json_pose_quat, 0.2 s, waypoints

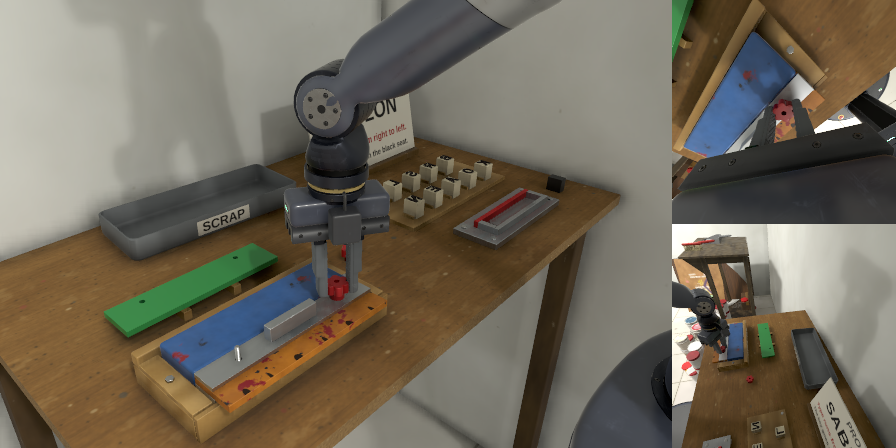R 455 176 74, 0 0 -100, -49 -87 0, 26. Base. Camera 44 571 455, 64 -61 -47, -69 -72 -1
{"arm": {"position": [0.455, 0.176, 0.074], "rotation": [0.001, -0.967, 0.255, 0.000], "gripper": 0.026}, "base": [0.000, 0.000, 0.000]}

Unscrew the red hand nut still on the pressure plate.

{"arm": {"rotation": [-0.002, -0.996, -0.090, 0.001], "gripper": 0.016}}
